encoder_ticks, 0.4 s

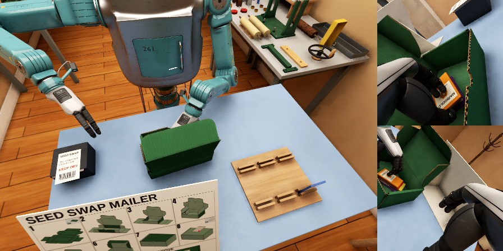R joints 124 84 -120 132 71 -37 21, 453 -260 182, 17 12 -98, 80 56 21, 91, tips 15 -6 124, 21 99 125, 4 100 126. L joints 32 13 -34 111 28 -74 -2, 489 22 48, 11 -11 -99, -69 71 -16, 34, tips 16 -22 125, 21 -71 126, 4 -71 125. Torso joints 256. Base. Camera 844 7 667, -56 9 -82, 16 99 0
3453,3009,683,3554,2859,1632,2293,91,15,-6,124,21,99,125,4,100,126,2407,2198,1657,3314,2367,1205,2023,34,16,-22,125,21,-71,126,4,-71,125,256,0,0,2048

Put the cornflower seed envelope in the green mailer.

3453,3009,683,3554,2859,1632,2292,91,15,-6,124,21,100,125,5,99,125,2445,2197,1673,3366,2389,1125,2052,33,15,-23,125,21,-71,125,4,-71,125,256,0,0,2048
